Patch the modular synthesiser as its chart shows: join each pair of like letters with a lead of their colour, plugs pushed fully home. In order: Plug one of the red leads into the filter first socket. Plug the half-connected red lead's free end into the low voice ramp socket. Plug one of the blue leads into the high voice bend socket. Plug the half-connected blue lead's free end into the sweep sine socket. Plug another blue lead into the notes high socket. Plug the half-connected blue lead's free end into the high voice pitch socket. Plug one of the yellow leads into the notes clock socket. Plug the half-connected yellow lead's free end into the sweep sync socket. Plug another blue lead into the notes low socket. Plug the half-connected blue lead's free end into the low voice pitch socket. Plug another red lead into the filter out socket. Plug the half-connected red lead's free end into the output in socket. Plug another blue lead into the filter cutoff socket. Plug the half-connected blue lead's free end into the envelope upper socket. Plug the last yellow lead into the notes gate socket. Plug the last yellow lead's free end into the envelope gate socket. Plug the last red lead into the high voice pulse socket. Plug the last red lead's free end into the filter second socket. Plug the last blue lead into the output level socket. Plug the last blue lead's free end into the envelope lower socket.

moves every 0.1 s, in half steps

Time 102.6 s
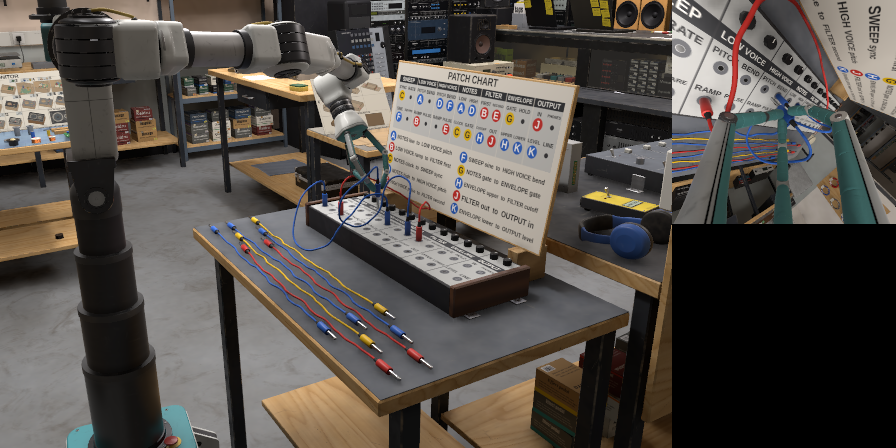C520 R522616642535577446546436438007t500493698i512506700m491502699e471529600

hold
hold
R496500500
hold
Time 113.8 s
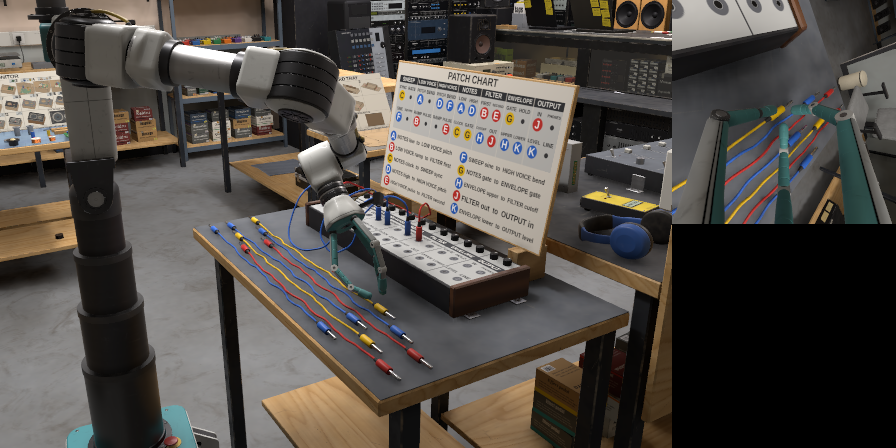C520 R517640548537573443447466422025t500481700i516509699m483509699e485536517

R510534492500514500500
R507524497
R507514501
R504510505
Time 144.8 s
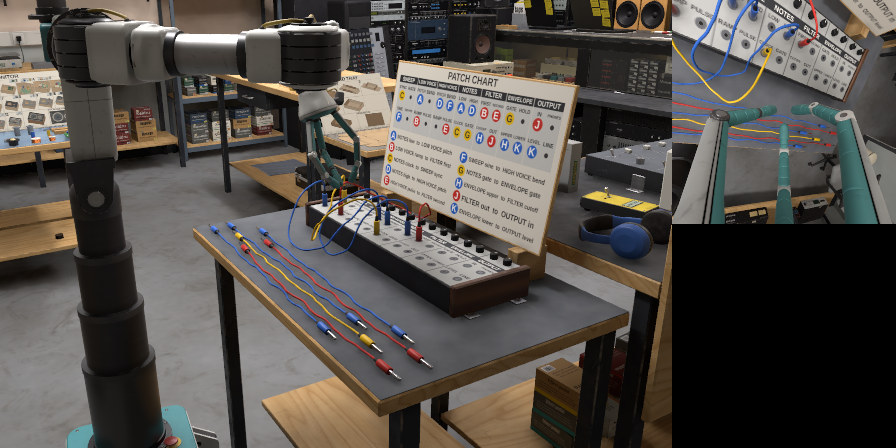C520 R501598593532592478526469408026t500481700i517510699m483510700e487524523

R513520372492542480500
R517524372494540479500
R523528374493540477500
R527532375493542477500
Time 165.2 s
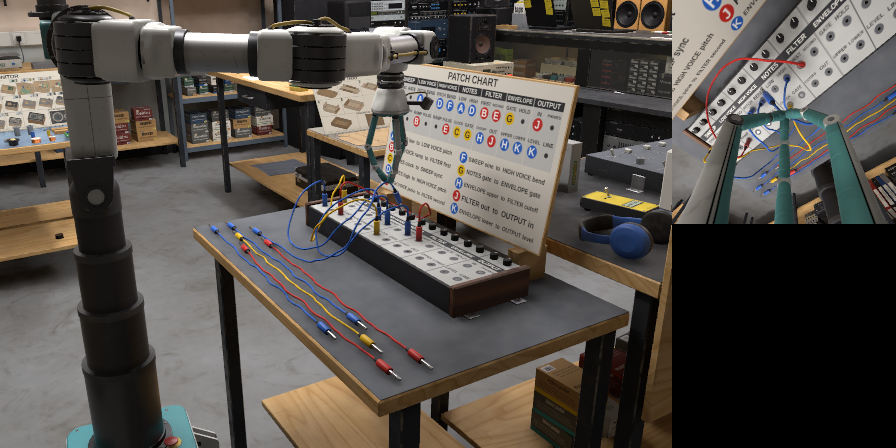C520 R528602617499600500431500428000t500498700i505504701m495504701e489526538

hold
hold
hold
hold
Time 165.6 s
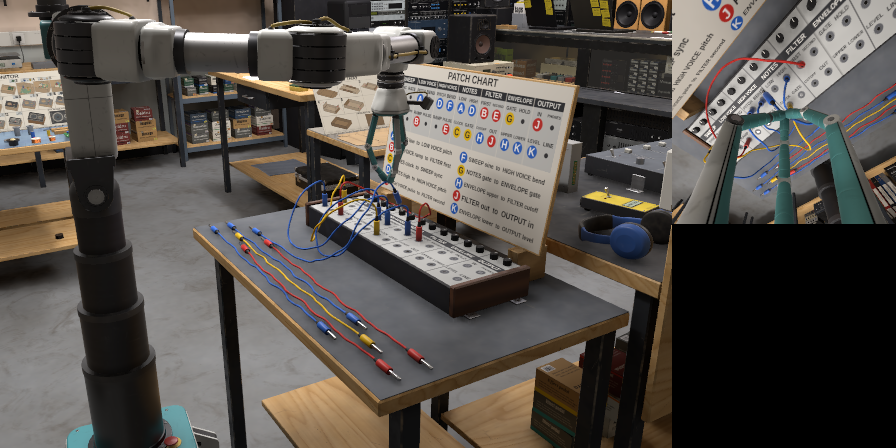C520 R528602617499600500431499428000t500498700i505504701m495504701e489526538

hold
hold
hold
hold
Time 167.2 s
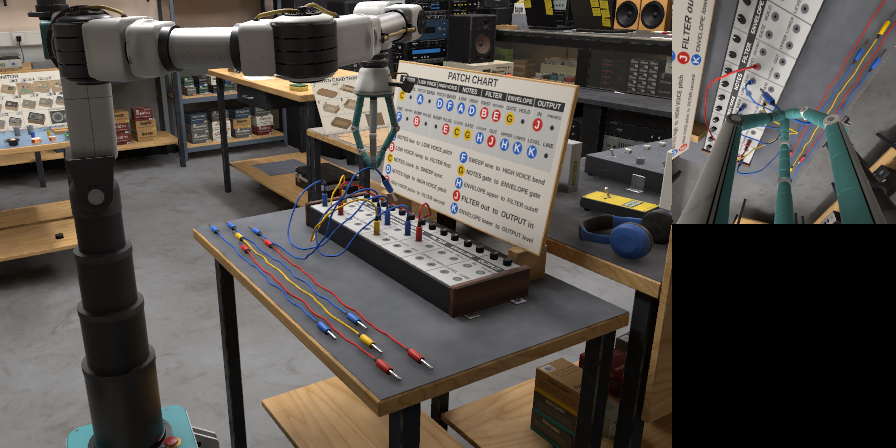C520 R518589598500600500407500463000t500498700i505504701m495504701e485520517

R481496447501548502500
R483500447498548501500e481496447
R485500448498548501500
R485502448498548501500
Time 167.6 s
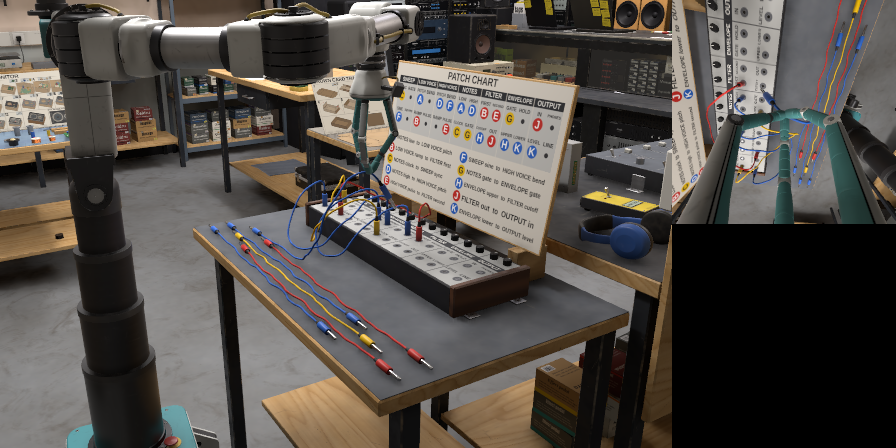C520 R516589589500600500400500490000t500498700i505504701m495504701e482520508

R489502446500548500500
R489504446500548500500
R494504447500548500500
R494508447498546501500
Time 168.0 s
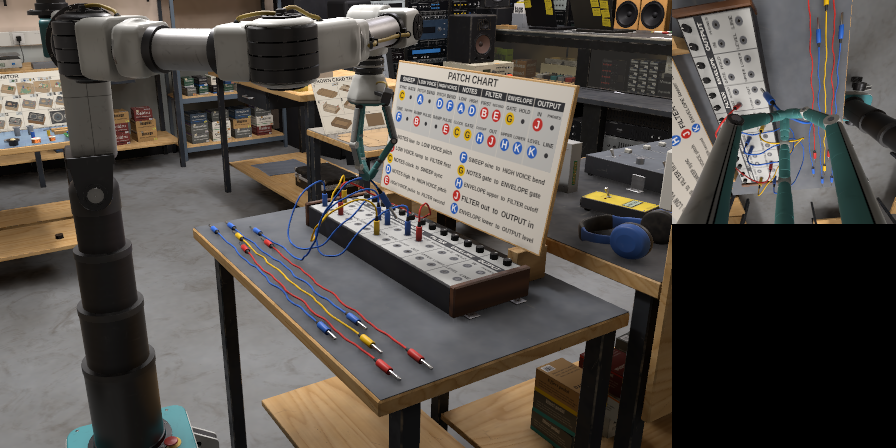C520 R515590579500600501402500518000t500498700i505504701m495504701e479520499

R496510448498546501500
R496512448498548501500
R497514450500548500500
R499516449500548500500
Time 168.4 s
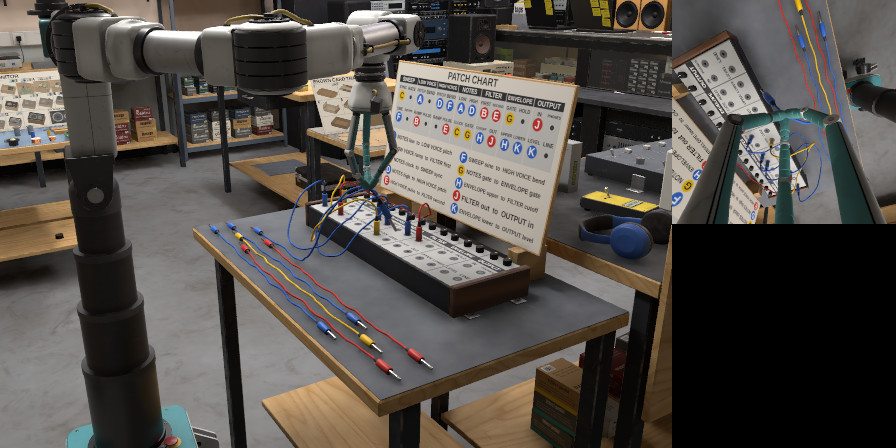C520 R515592572499600500409499541000t500498700i505504701m495504701e475521493

R499520451500548500500
R500524452500548500500
R499528455500548500500
R501532459500548500500
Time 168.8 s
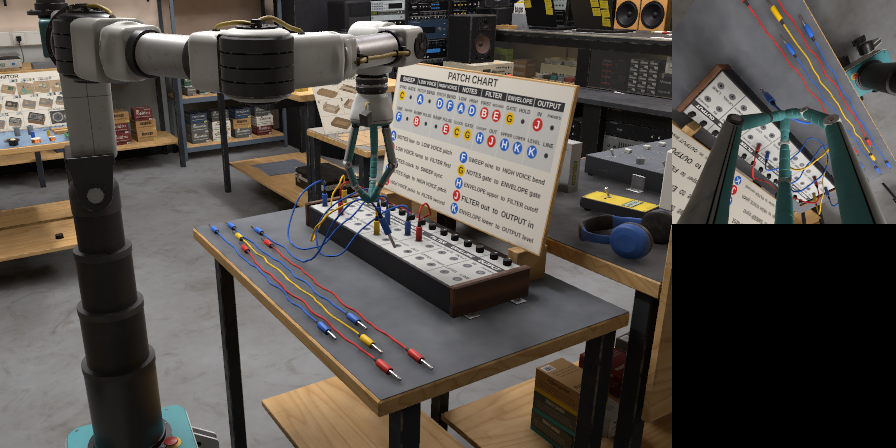C520 R515597562499600501426499568000t500498700i505504701m495504701e470523486

R501534461499548498500
R501538465499548498500
R502542467500548500500
R501546471500546500500
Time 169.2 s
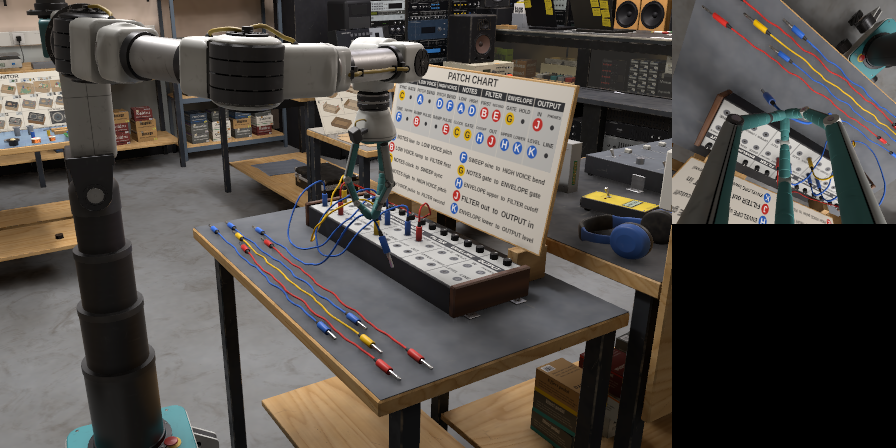C520 R516604556500600501448499585000t500498700i505503701m495504701e467525482

R501552471500544500500
R502566473500536500500
R503578475500526500500e493518492
R503580481e497518497
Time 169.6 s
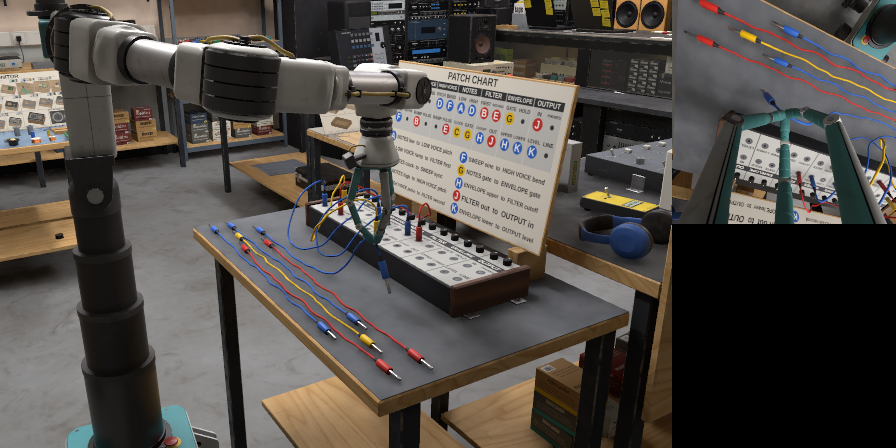C520 R517616552499600501466499594000t500498700i505503701m495504701e465528480

R502572488
R497560499499502498500
R491552506
R490546513
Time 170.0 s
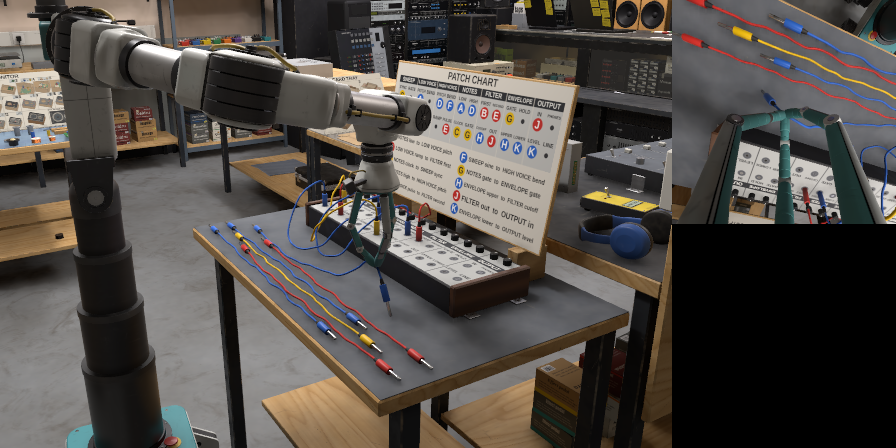C520 R517626551500600500467500594000t500498700i505503701m495504701e466531481

R488546518
R489546520
R487544520
R487544520
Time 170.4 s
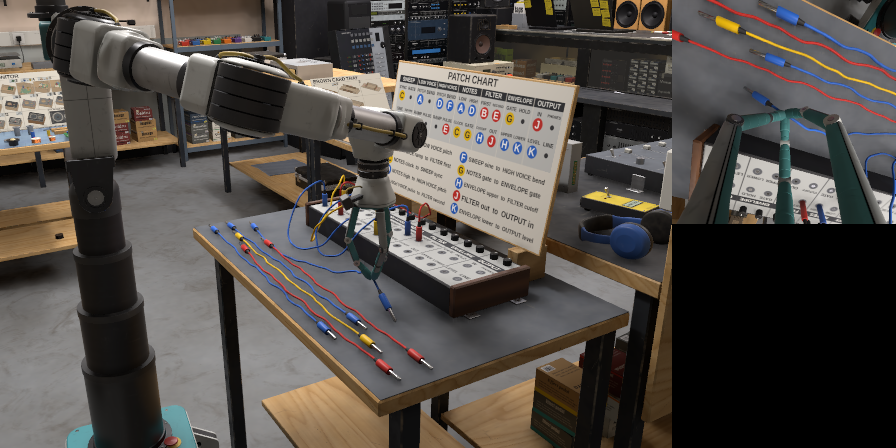C520 R515635554500600500467500594000t500498700i505503701m495504701e467534484

R485544521
R485544521
R485544521
R487540520
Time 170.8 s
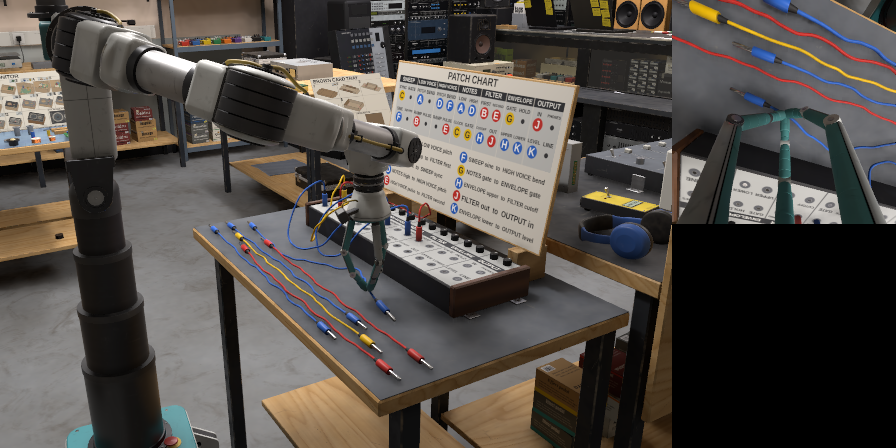C520 R514641557500600500467500594000t500498700i505503701m495504701e469537487

R490538517t500514495
R492524512t500506496i489493494m511492494
Rt500493499i502501497m498499497
Rt500485500i511505499m488505499
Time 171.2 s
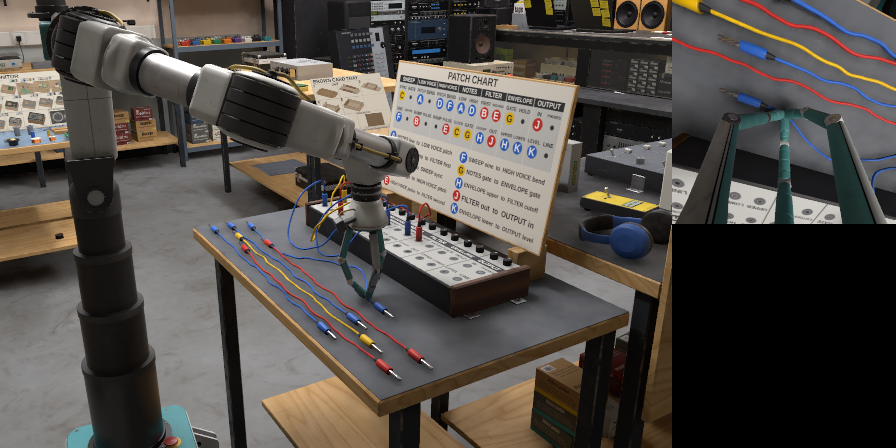C520 R512647559500600500467500594001t500493699i506503699m494503699e470540489

Rt500486500i512506500m488506500
Ri509505501
hold
Rt500499500
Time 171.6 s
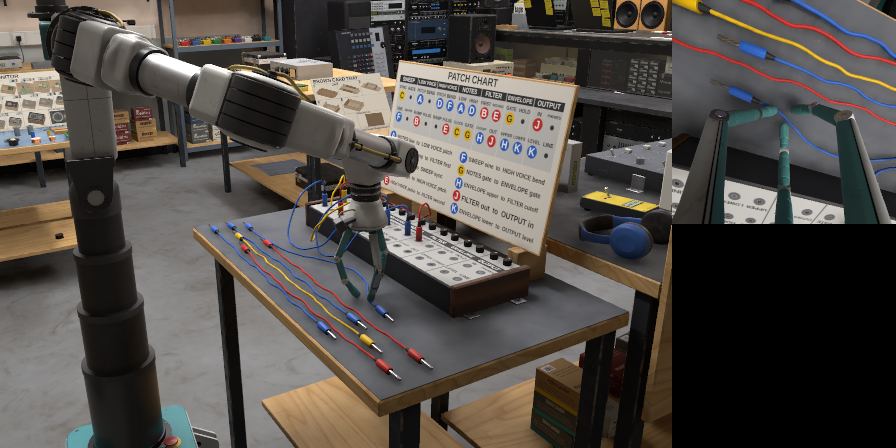C520 R512647559500600500467500594025t500481699i517509700m484509700e470540489

R498496501
R498482501
R498464501
R498440501e494476485
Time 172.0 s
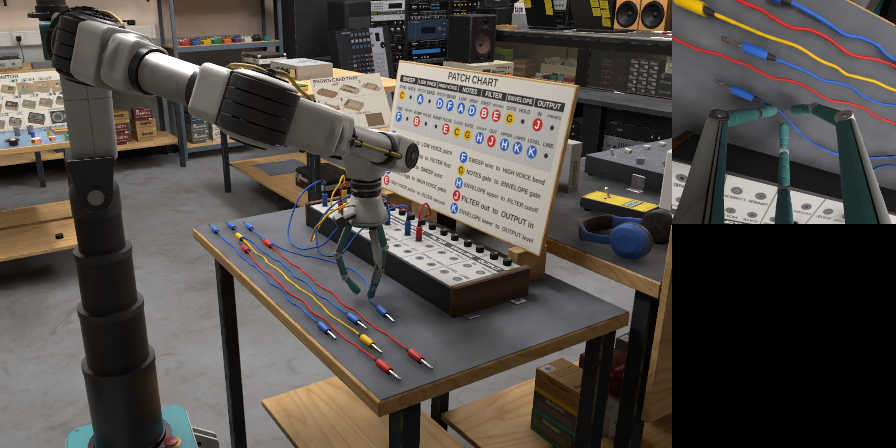C520 R512644559500600500467500594025t500481699i517509700m484509700e470539488

R498424501e493470483
R496418501e493468483
R496426501e495472487
R496448501
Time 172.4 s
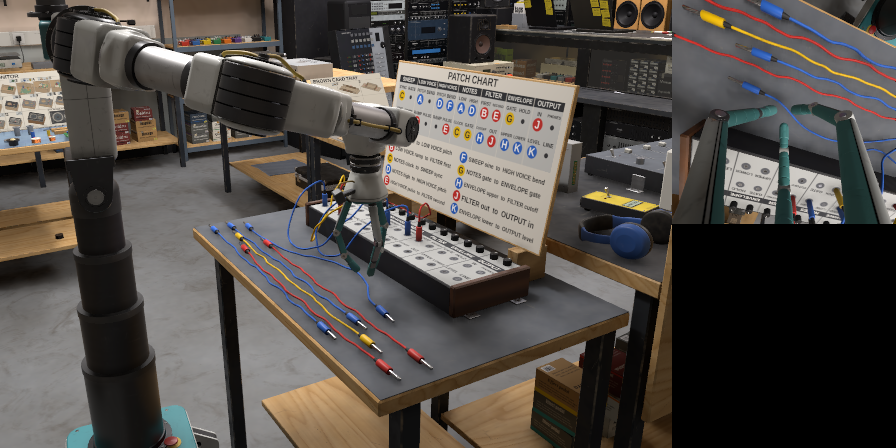C520 R512631559500600500467500594025t500481699i517509700m484509700e469534485

hold
hold
hold
hold
R498476501
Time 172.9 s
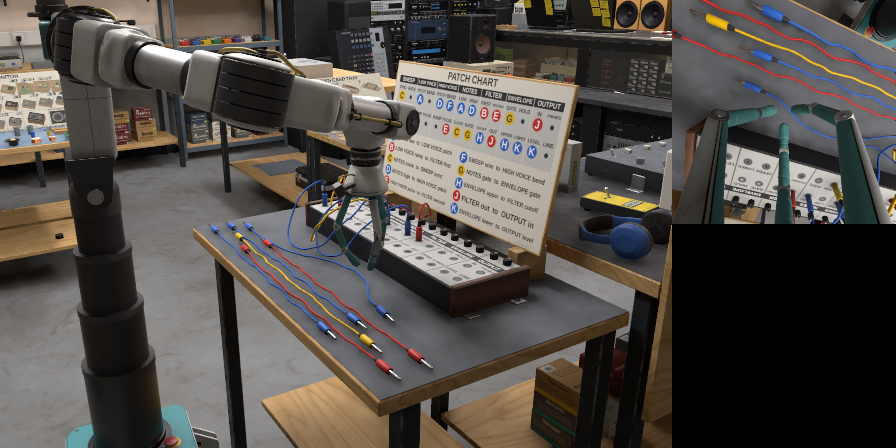C520 R512629559500600500467500594025t500481699i517509700m484509700e469532485

R498452501
R498420501
R496400501
R498396501498498501500
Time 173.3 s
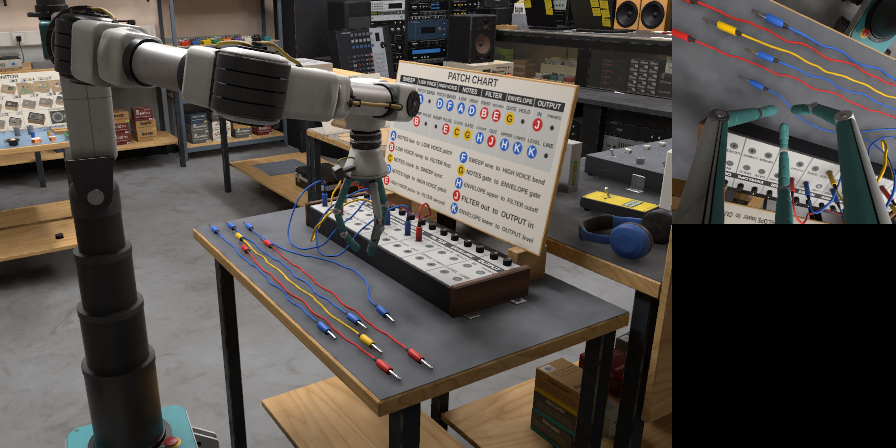C520 R512621559500600500467500594025t500481699i517509700m484509700e468529483

R498402501497492503500
R500422500492480507500
R500440500489468509500
R501456502485460510500
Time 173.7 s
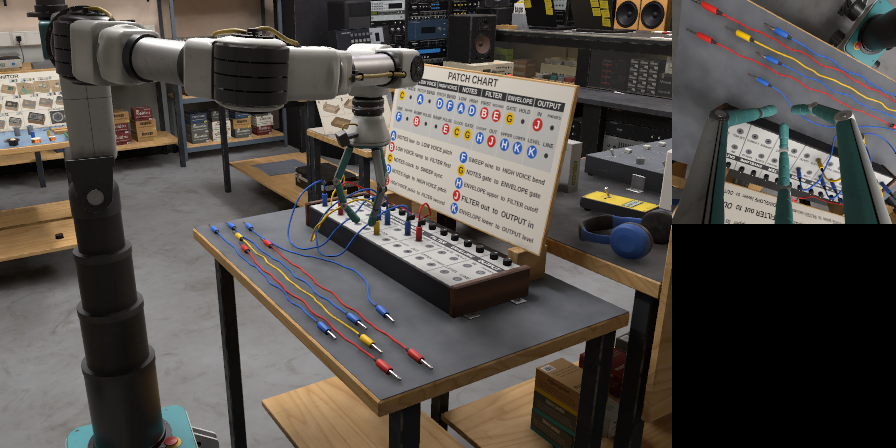C520 R513605559498600497458501591025t500481699i517509700m484509700e469525485

R501462502483456511500
R502466499483456511500e524482533
R501468497484454513500e521482530
R502470495484454513500e522482532
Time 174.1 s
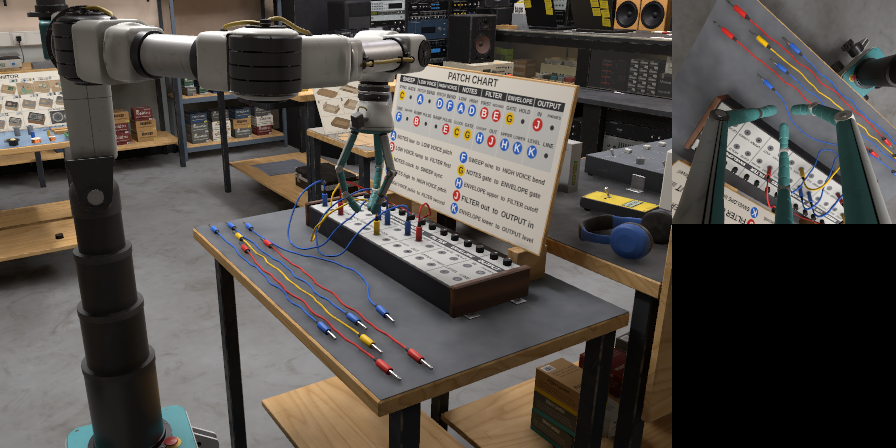C520 R513599558493599487436506577025t500481699i517509700m484509700e473523491

R503474490483454511500
R503478486483456511500
R506482483483456511500
R505490481483454511500
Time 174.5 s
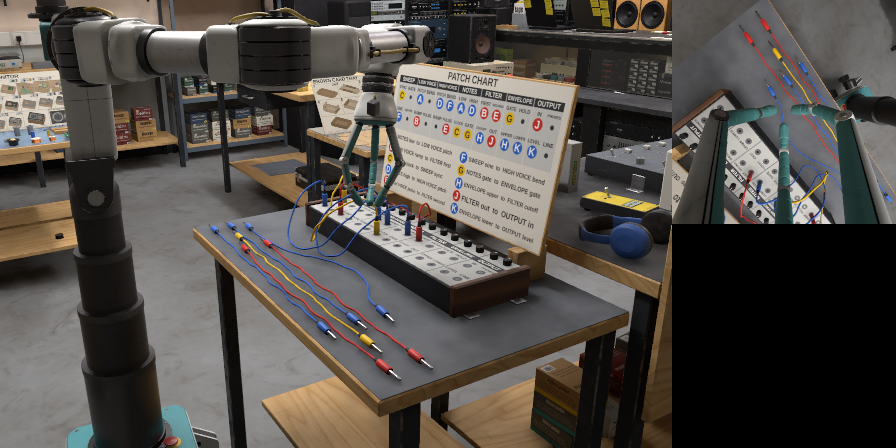C520 R514596555491597476418507557025t500481699i517509700m484509700e476520495

R506500478483454511500
R505508481483454511500
R504516483483456511500
R502522488483456511500
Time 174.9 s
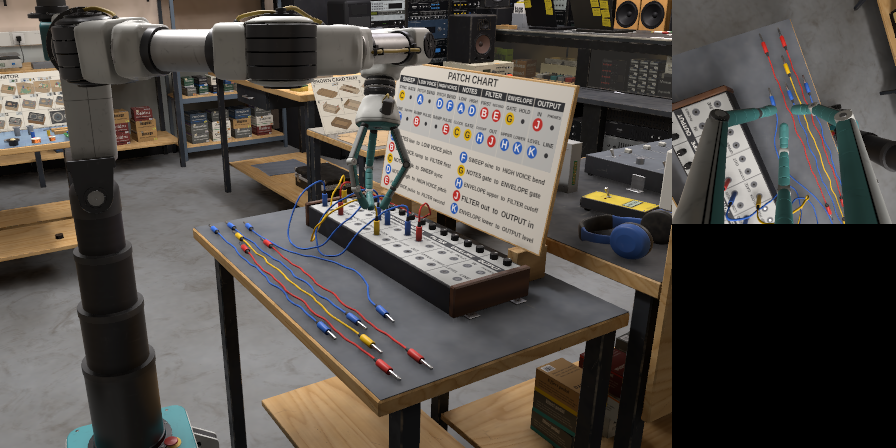C520 R515597550493593464406505533025t500481699i517509700m484509700e478520499

R501524491483456511500
R500526494486454512500
R498528494486454512500
R497528497485454510500
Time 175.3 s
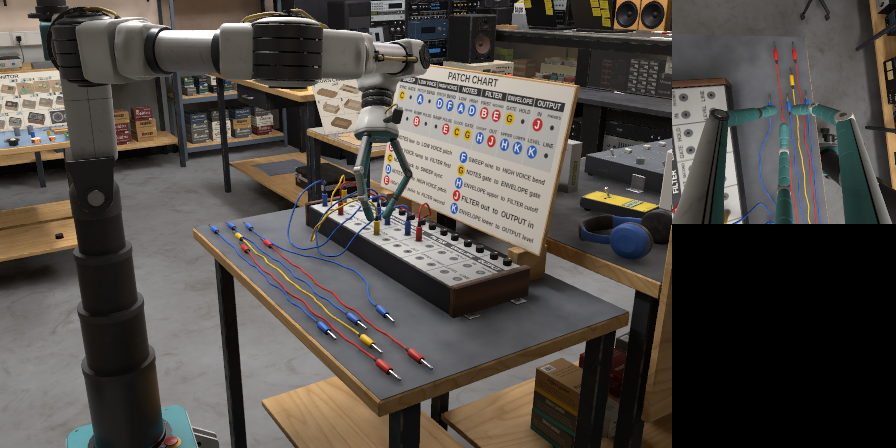C520 R516601548496590456401501510025t500481699i517509700m484509700e480521502

R496530500483454511500
R496530500483454511500
R496530501483456511500
R496530500485456510500
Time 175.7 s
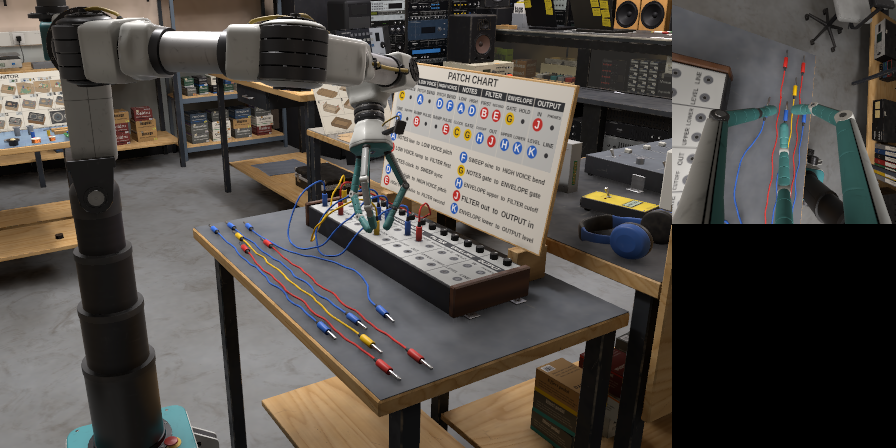C520 R517606547504584446402492481025t500481699i517509700m484509700e482522506

R494530500485456510500e507500517
R494530500486454512500
R494528502484454513500
R494528502484454513500
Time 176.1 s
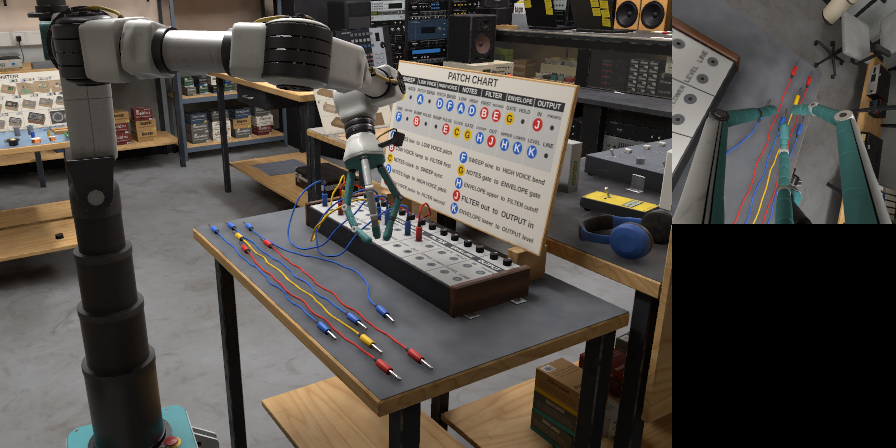C520 R517611547513580441411483457025t500481699i517509700m484509700e483522510

R494530500485454510500
R494530500485456510500
R492530501485456510500
R494538500485460510500
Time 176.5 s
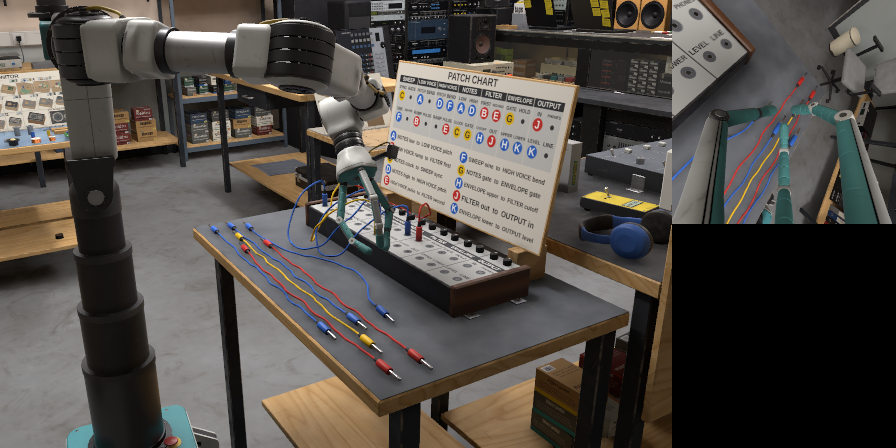C520 R517616547522576439424474440025t500481699i517509700m484509700e484524512

R494550502489464509500
R496572500491476506500
R496588500
R497590499
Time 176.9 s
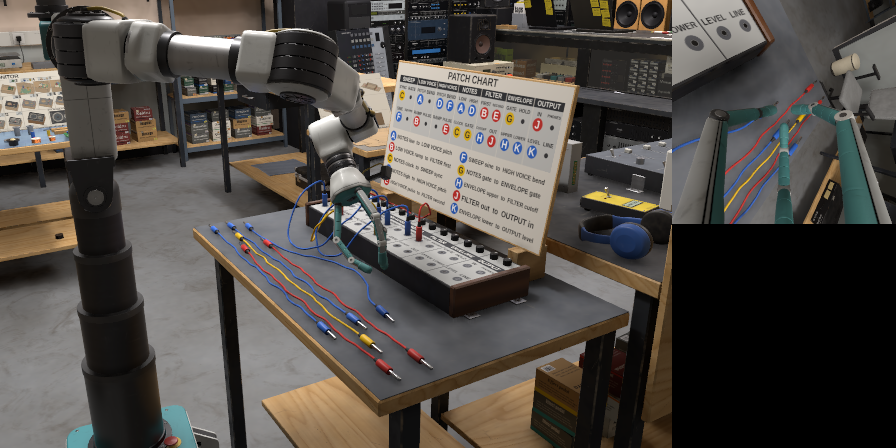C520 R517625547530573439438466429025t500481699i517509700m484509700e485528515

R498580501
R496552501
hold
hold
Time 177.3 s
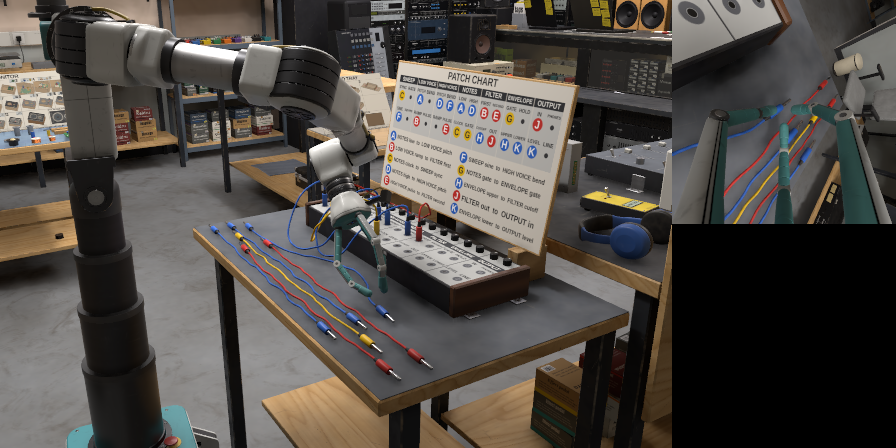C520 R517638546530573439439466429025t500481699i517509700m484509700e485534518

hold
hold
R503518492500506500500
R507536484500510500500
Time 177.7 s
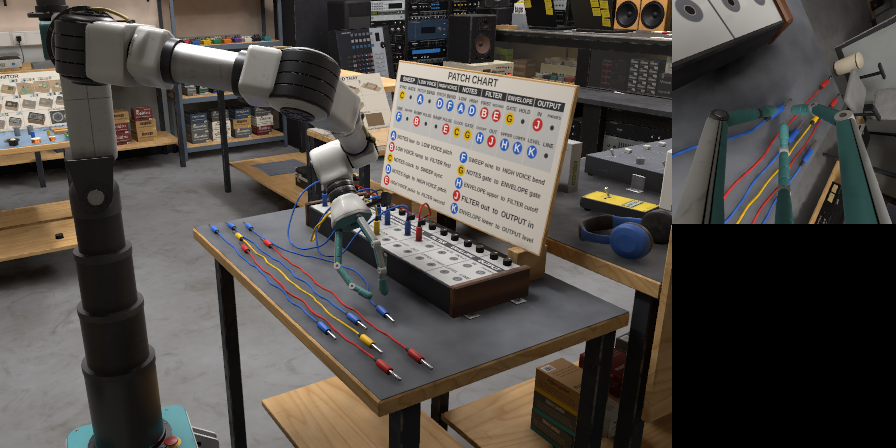C520 R517640546530573438438466430025t500481699i517509700m484509700e485535518

R507548484500510500500
R506548489500508500500
R501532493
R499516498
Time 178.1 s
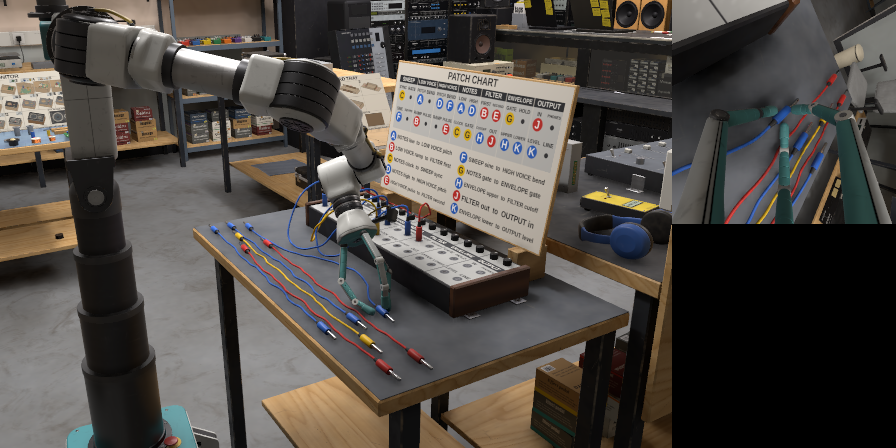C520 R518647544527573437435465433024t500482699i517509700m484510700e485540520

Rm499500500
Rt500501501i497499500m502497500
Rt500503501i495498500m504496500
hold
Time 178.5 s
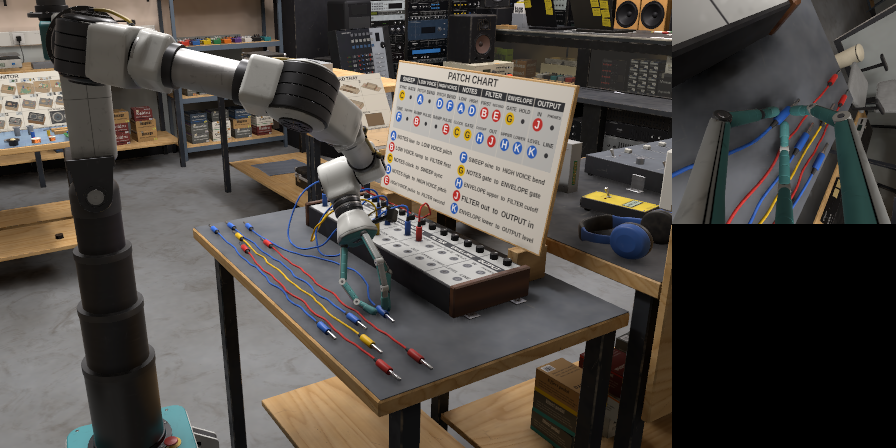C520 R519647544527573437434466433017t500486699i513508700m488508700e485540520

Rt500503501i496497500m504497500
Rt500498501i496497500m500499500
Ri496497500
Ri495497500
Rt500501500i498499499m503497499
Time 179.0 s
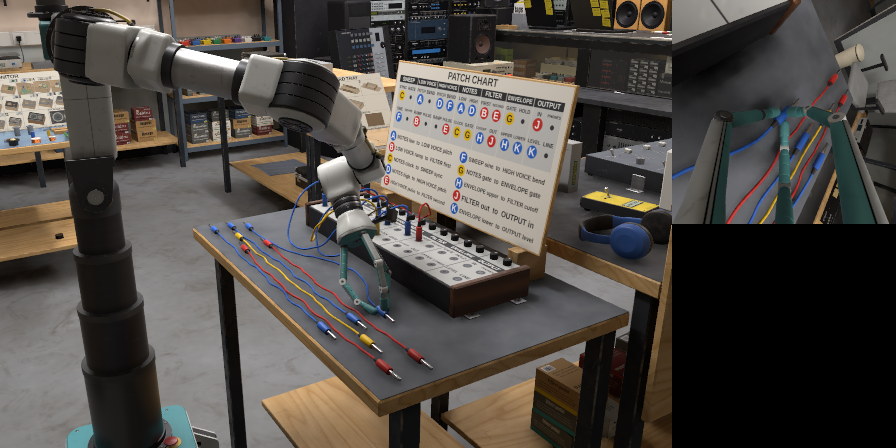C520 R518647544527573437434466433013t500486699i510505700m488508700e485540520

Rt500504499i494497498m506495498
hold
Ri494497498m505496498
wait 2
R497498499t500506498i491496497m507495497
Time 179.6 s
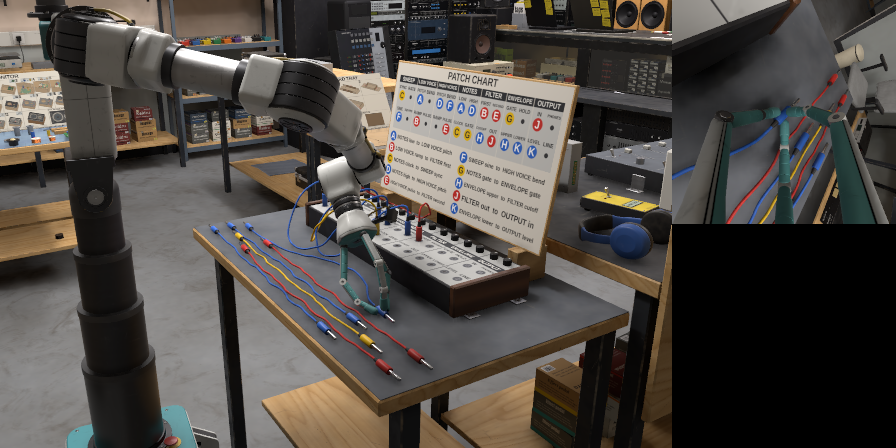C520 R518647544527573437434466433012t500487699i510505700m489507700e485540520

R497494499m508494497
R497490499i491495496
R496482501
R492464507i495497498m507495497
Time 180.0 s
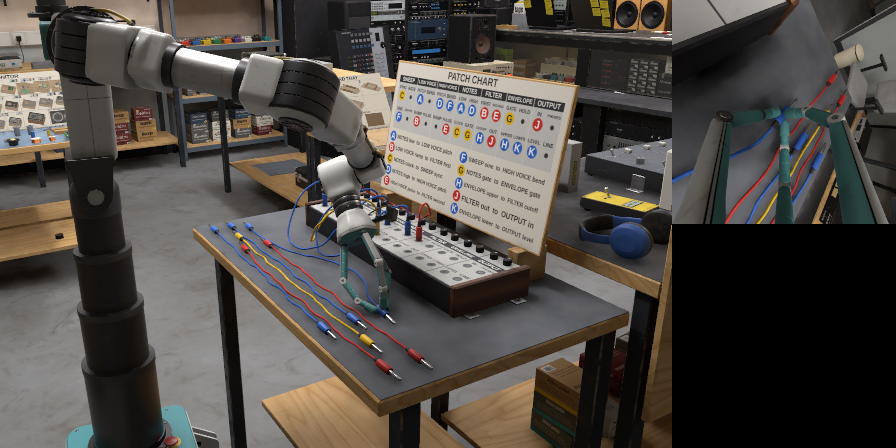C520 R518647544527573437435466433009t500487699i507504698m490507699e485539520

R490444517503500501500t500505499i499500500m505495498
R486418529511502500500i500500501e501450476
R485398536520506503500m505494498
R483390539530510505500
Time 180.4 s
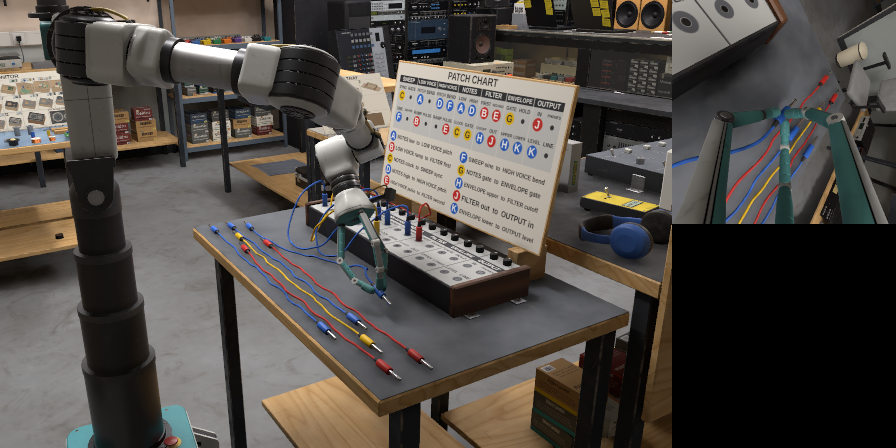C520 R517635548526576441434469431009t500487699i506504699m490508700e485532516

R483388539537514507500t500505498i498498499m506493497
R485392543543516506500t500506498m506492497
R486394546546516507500t500507497i497497498m507491496
R486400551546516507500i498498499
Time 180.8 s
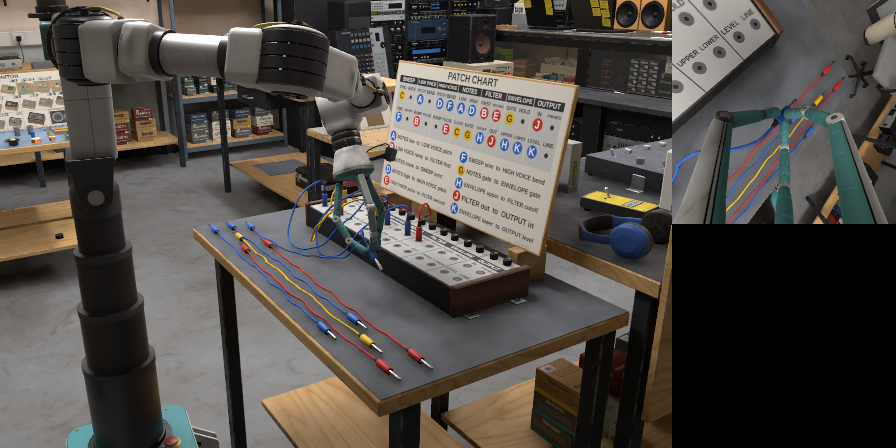C520 R514618556519589459429483431008t500487699i506503698m490507699e481524504

R486404555546516507500t500506498i499499500m506492497
R489408563546516507500t500505498i500500501m505493497
R491414568546516507500t500504499m504493498
R497424577546516507500t500505499
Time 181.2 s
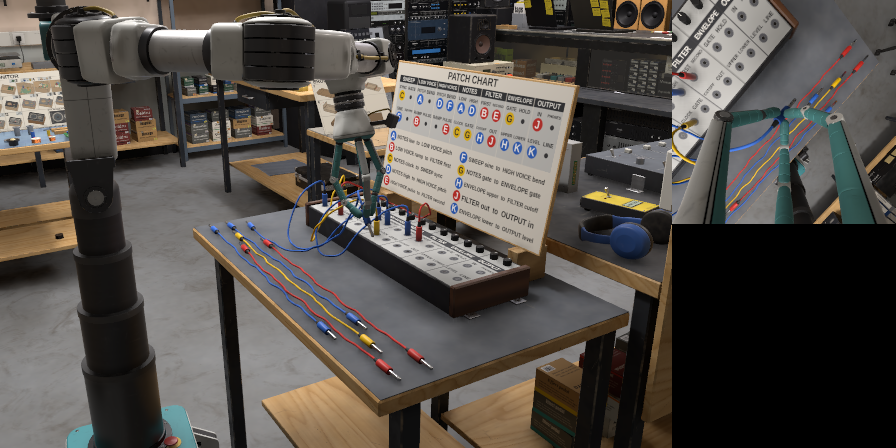C520 R512604567512598482424498435009t500487699i506503699m490507699e477520496

R501436584547516509500e488494477
R510448589547516509500t500506498
R518458592548516507500
R525468594548516507500
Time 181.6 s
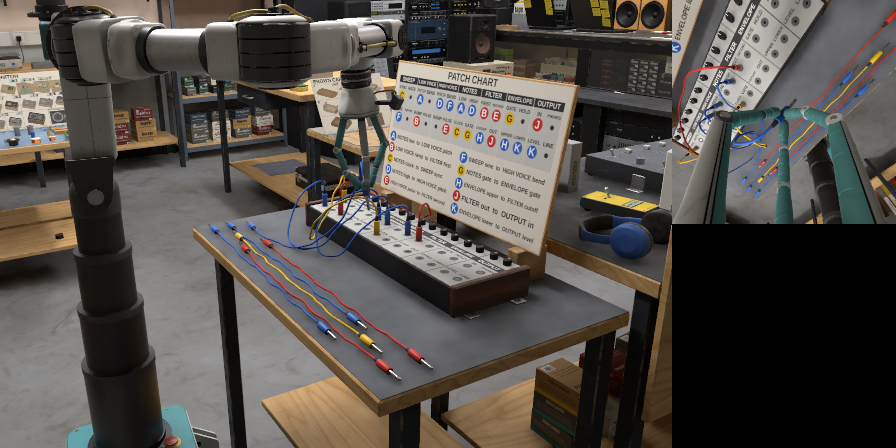C520 R513595583507599508418510444009t500487699i506503699m489506700e476520495

R533476592548514507500
R541486591548514507500t500507498i500499500m507493497
R547496591548516507500i499498499m507492496
R552506587548516507500t500508497m508491496
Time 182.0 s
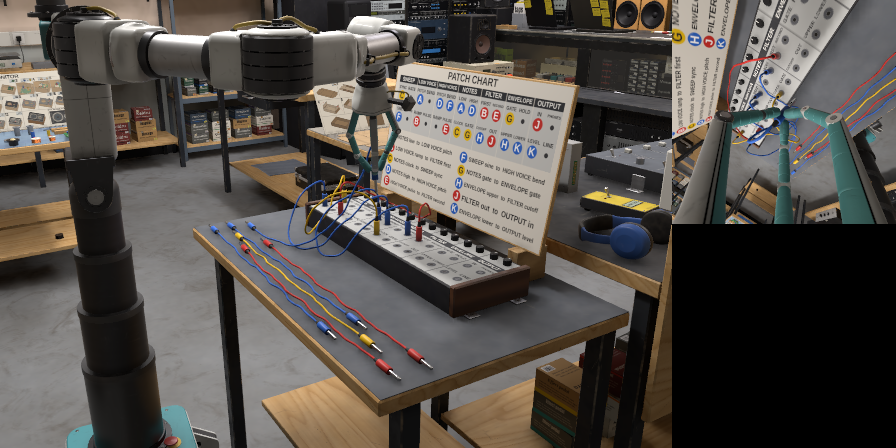C520 R520592600505594534413520456008t500487699i506503699m490507699e477524496

R553520584547516505500
R555544577545514504500t500507498
R552568570538514504500
R538594551527510502500e501570523
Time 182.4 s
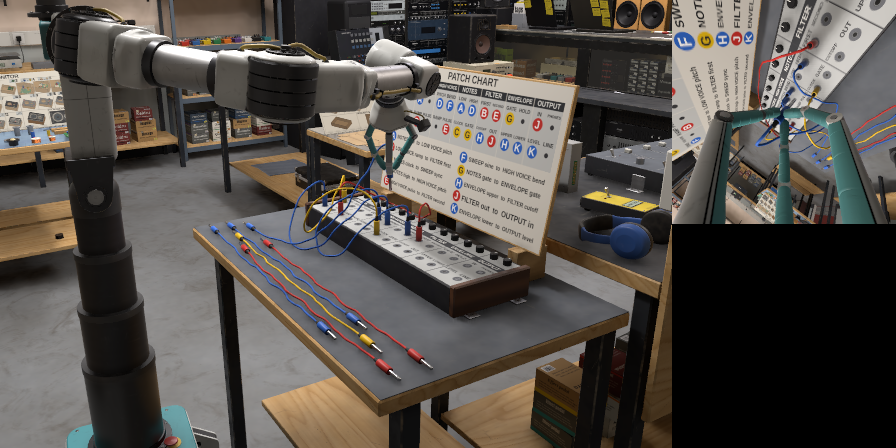C520 R529597615505583556409526469008t500487699i506502698m490507699e478534500

R523610536515506500500e498564522
R510604520
R501588508t500506498i499500500m505492497
R497556503t500505498i500501500m504494497
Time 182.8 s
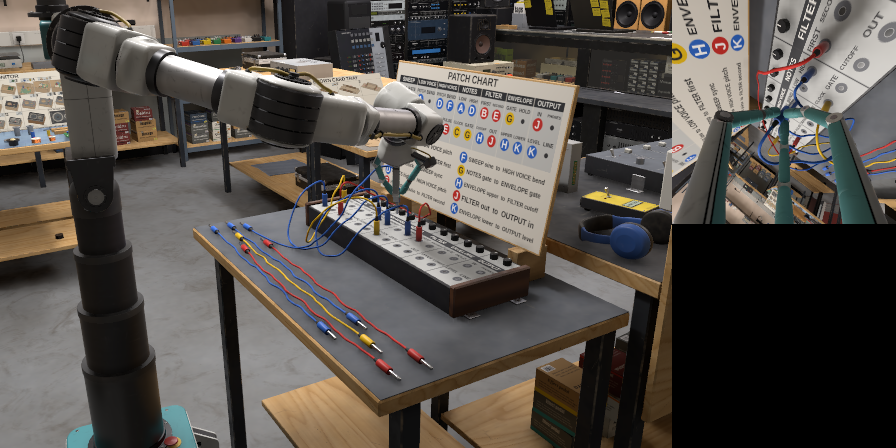C520 R533614620506579561408528473008t500487699i506502698m490506699e478543504

hold
Rt500505499i497499499m505496498
hold
hold
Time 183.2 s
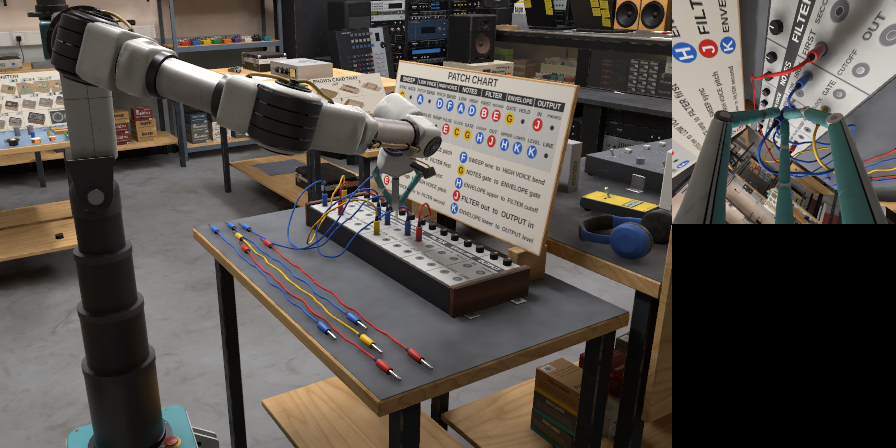C520 R533618620506579561408528473008t500487699i505503698m490507699e478545504

hold
R501508497
R505520496497500499500t500504499
R505524496
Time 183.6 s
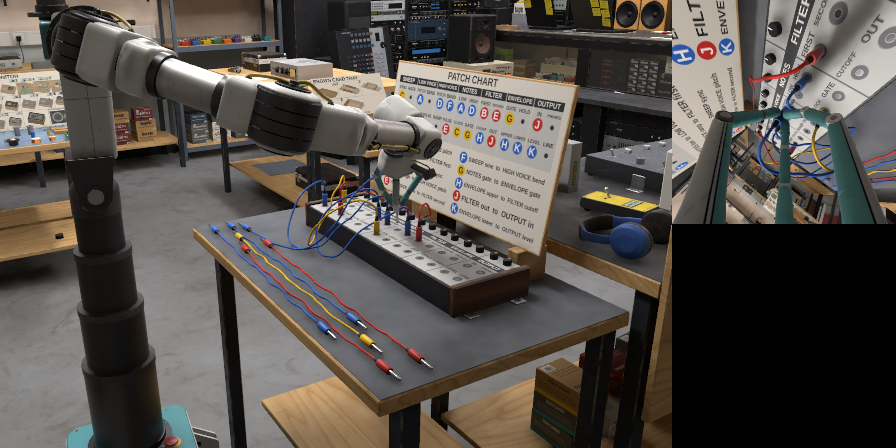C520 R533619620506579561408528473007t500487699i504502698m490508699e478546504

R501520497
R497516499
R496514500
hold
